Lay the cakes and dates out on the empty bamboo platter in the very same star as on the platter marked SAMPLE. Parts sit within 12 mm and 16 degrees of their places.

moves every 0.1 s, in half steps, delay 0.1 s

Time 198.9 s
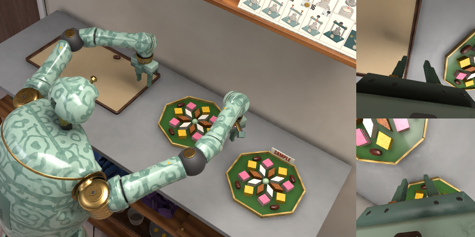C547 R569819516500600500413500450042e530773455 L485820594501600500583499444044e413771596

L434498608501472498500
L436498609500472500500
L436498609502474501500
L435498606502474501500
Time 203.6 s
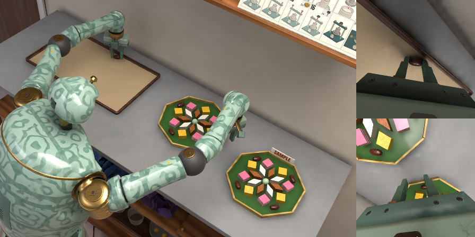C547 R569819516500600500413500450042e530773456 L452838652500600500599500487033e398785603

L498454499
R493498500 L501438496500502500500
R482498504 L504434491500508500500
R453498512 L510440480500518500500
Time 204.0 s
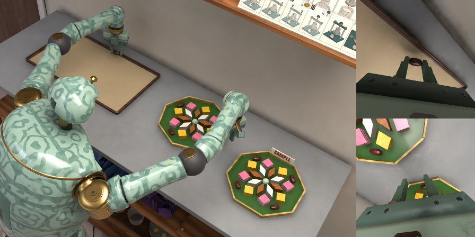C547 R569819516500600500413500450042e530773455 L452830652500600500599500486033e399781602

R420498523 L518454466500528500500
R398498529 L525474456499538502500
R385498534 L530492450499544502500e497492498
R381498536 L532500447500546500500e497494500
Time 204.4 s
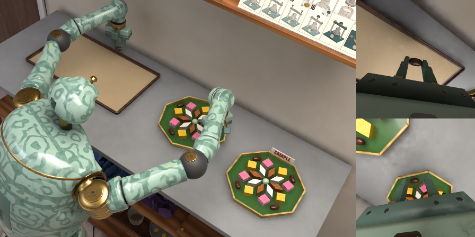C547 R551819521501600500413501450042e531772452 L457820644500600500593500463033e399777601

R382496534 L528498449498544499500
R400496527 L524498458498536499500
R426498519 L518500469500526500500
R459500512 L510498483500514500500
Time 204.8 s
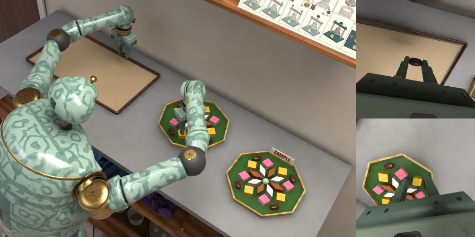C547 R530819527501600500413501450042e530772455 L462820635500600500579500439033e399777601

L502498494
hold
hold
hold
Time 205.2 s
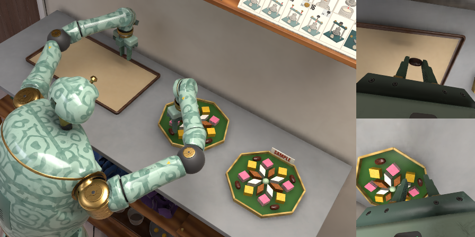C547 R525819529500600500413500450042e529772457 L464821632500600500575500434033e399777601

hold
B501498498
B503495495
R500500497 B505491492
B506488490
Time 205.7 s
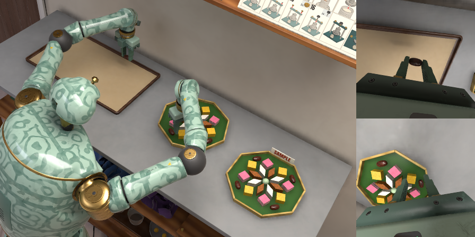C547 R527819527500600500413500451042e530772455 L467821631500600500574500433033e401777601

B508485487
B510481484
B511478482
B512476480
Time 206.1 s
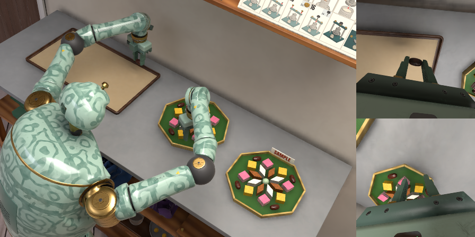C547 R539819516500600500410500456042e539772443 L484821623500600500571500429033e418777596

B514474478
B514472476
B515471475
B516470474
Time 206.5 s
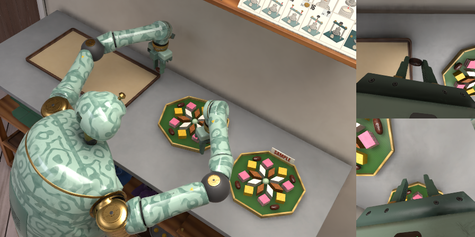C547 R555819499500600500407500462042e550773427 L508821610500600500566500425033e440777587

B516469474
B515470474
B515470474
B515470475
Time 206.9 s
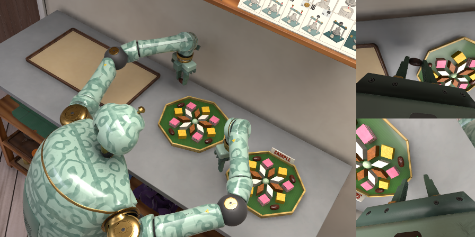C547 R569819482500600500405500469042e558773413 L530821595500600500560500420033e458777579

B515472477
B514475478
B512476480
B511479482
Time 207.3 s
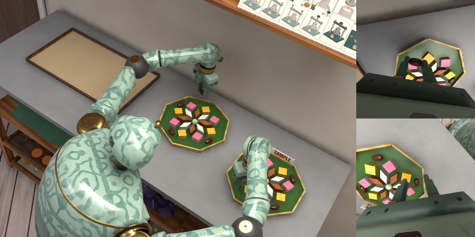C547 R583819464500600500403500475042e567772395 L552821580500600500554500416033e479777568

B509482484
B508485487
B506488490
L498498499 B504492493
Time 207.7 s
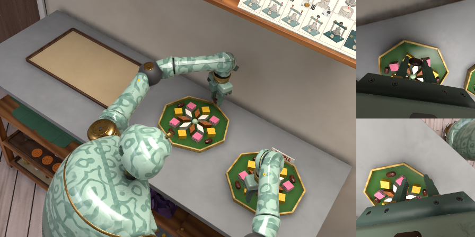C547 R591819450500600500402500480042e573772380 L566821568500600500550500414033e495777558

B503495496
hold
hold
hold
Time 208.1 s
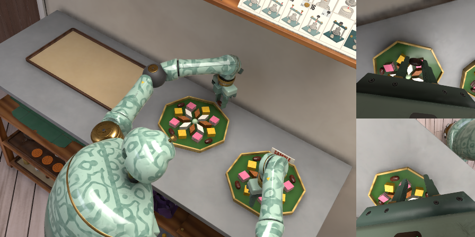C547 R593819448500600500402500481042e573772378 L568821566500600500550500413033e497777557

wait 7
L498498499
hold
hold
L492526506
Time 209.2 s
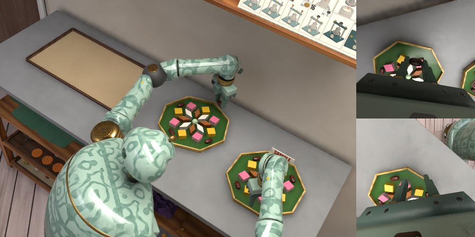C547 R592819448500600500402500481042e573772379 L568821566500600500550500413033e497777557

L486554510
L489566507
L496560501
L499544497
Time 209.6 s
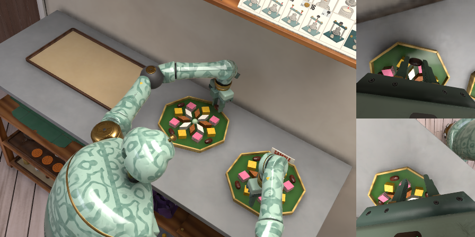C547 R592819448500600500402500481042e573773379 L566830567500600500550500413033e494781559

L499528497
L498516499
L498508499500500500507
hold
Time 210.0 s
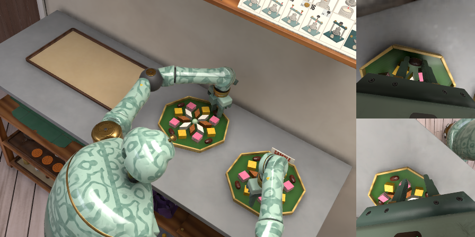C547 R592819448500600500402500481042e573772379 L566838567500600500550500413033e494785560

hold
hold
hold
hold
L500478500
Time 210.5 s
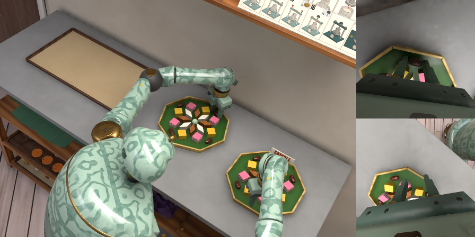C547 R592819448500600500402500481042e573772379 L566838567500600500550500413040e494785560

L497456501
L492438499
R498496499500500500513 L480434502500500500514
R498494499 L450442511
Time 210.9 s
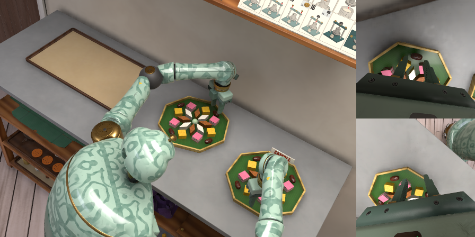C547 R592819448500600500402500481042e573772379 L565828567500600500550500413040e494782560

R498492499500500500527 L415456521500500500521
R498490499 L389476529
R498488499500500500515 L374494530499500502516
R498488499 L368500530
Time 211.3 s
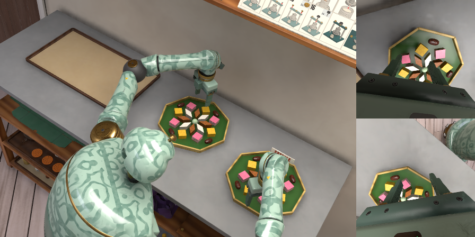C547 R592817448500600500402500481084e573772379 L546820572501600501550500413083e478779565

R500488500501500498516 L368500530497500501516
R500488500 L370492531
R498488499500500500509 L372484530499500502509
R498490499 L393478526
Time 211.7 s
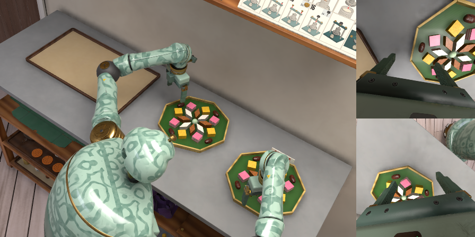C547 R592815448500600500402500481110e573770379 L518819579501600500550500413110e452785567

R500494500 L420478520
L456486511
L484494503
R498498499
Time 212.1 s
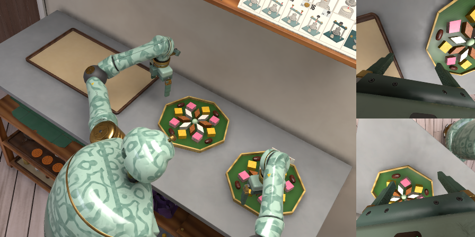C547 R592814448500600500402500481110e573770379 L504816582501600501550500413110e439790565

hold
hold
hold
hold
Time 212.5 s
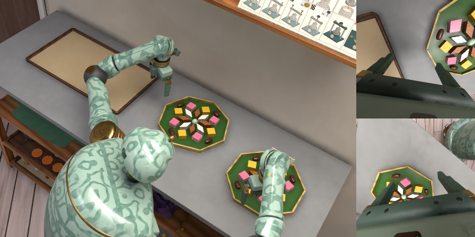C547 R592814448500600500402500481110e573769379 L503816582500600500550500413110e440790565

hold
hold
hold
hold
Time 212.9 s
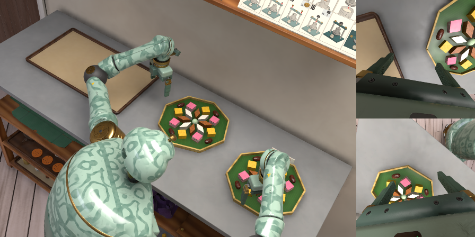C547 R592814448500600500402500481110e573769379 L503816582500600500550500413110e440790565

hold
hold
hold
hold
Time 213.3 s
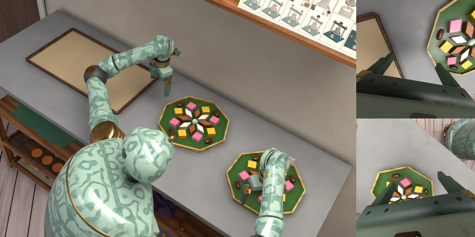C547 R592814448500600500402500481110e573769379 L503816582500600500550500413110e440790565

done
